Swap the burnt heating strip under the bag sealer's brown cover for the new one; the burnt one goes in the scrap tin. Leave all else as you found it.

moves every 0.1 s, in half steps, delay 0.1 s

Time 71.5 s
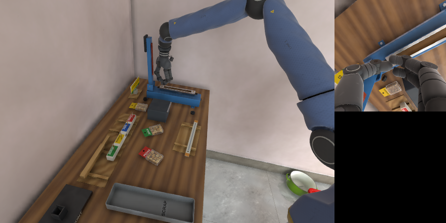C538 R505645504500600500569500428000t500493658i515506660m485517659e596516442

hold
hold
hold
R501494496
hold
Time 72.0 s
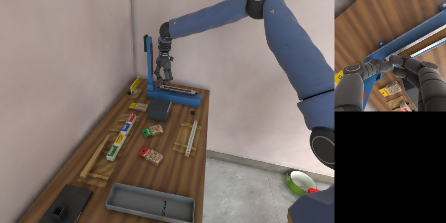C538 R505645504500600500569500428000t500493658i515506660m485517659e596516442

hold
hold
hold
hold
hold
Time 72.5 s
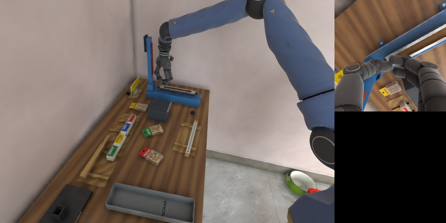C538 R505645504500600500569500428000t500493658i515506660m485517659e596516442

hold
R517490495502516501500t500497500i500502500m500502500
R536482489504536501500t500487502i500512501m500508501
R559470478506556502500t500480501i500517500m500514501e552474501
R571462468505570504500t500475502i500523500m500515500e554446479
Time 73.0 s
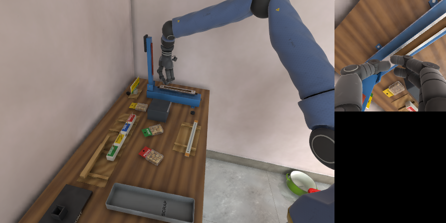C538 R512642502499600503548503412015t500482659i515515660m485523660e605512443

R553462438505578504500i500518500m500510500e553454481
R525470409505580504500e547482499
R497480395505568504500e529498508
R480486389503552503500t500499500e505504504
R460488391499532502500t500500499e478504496
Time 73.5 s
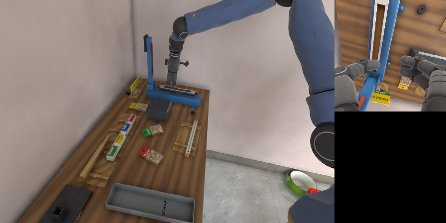C538 R517635478498599510484510402046t500464660i515533660m485533660e618504440

R442488399497512501500
R422490420498502499500
R407494446
R397498462e402530489
R396498470e405540492
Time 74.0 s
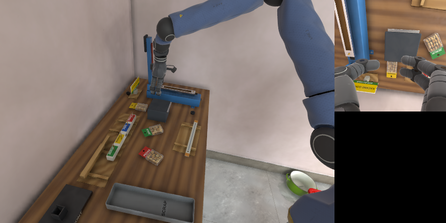C538 R494633459499600510479509403046t500465659i515533660m485533660e599505435

R398498477e411558505
R408498491e416554498
R410500502
R411500518
R414502533
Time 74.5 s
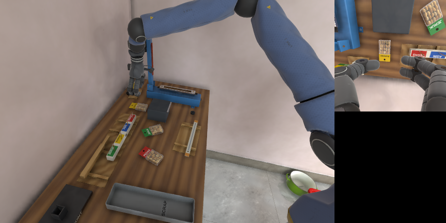C538 R467635458499600509479509403046t500465659i515533660m485533660e574515429

R420506548
R424510560e405548456
R434512568e409548451
R456512582e426558470
R478514592e446570496
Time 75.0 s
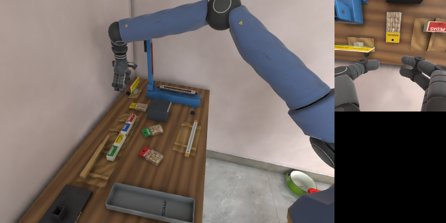C538 R448638473500600509479508403046t500465659i515533660m485533660e554523418

R497514586e466566511
R510510569e480552514
R511504546
R508500526
hold
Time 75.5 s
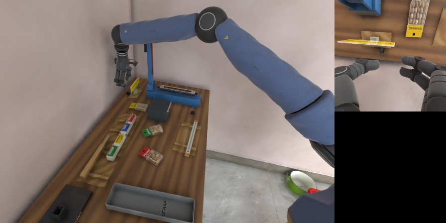C538 R447642492499600509479508403046t500465659i515533660m485533660e547536419

R502496501
hold
hold
R504506506
R505520515497502501500
R505538521496502501500
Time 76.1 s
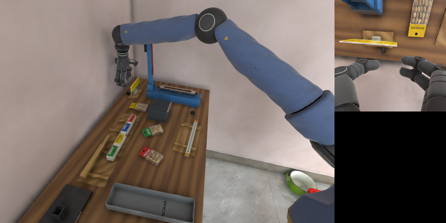C538 R447644494498600509479509403046t500465659i515533660m485533660e546538420

R506550525496500501500
R505556521497500501500
R504556512
R505550504
R504540499
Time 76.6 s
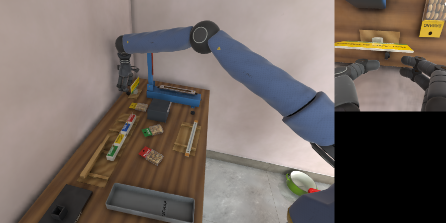C538 R447659499499600506478506403046t500465659i515533660m485533660e544550424

R503532497
R503524497
R503516499
R503508499
R503502497
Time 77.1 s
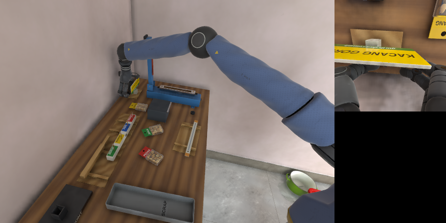C538 R448668499498600506478506403046t500465659i515533660m485533660e544553425

R503500497
R502498494
R503496492
R501494490
R501494490
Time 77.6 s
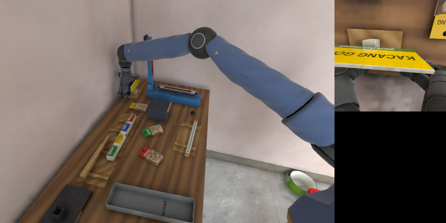C538 R447669498498600506478506403046t500465659i515533660m485533660e544553425

R501496490
R501496490
R502496488
R502496488
R501496490
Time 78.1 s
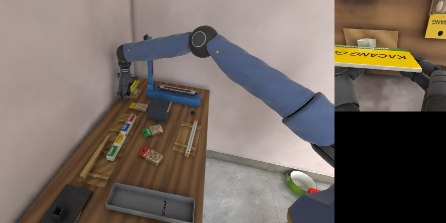C538 R447669496498600506478506403046t500465659i515533660m485533660e544551425

R501494492
R501494492
hold
hold
R503496497
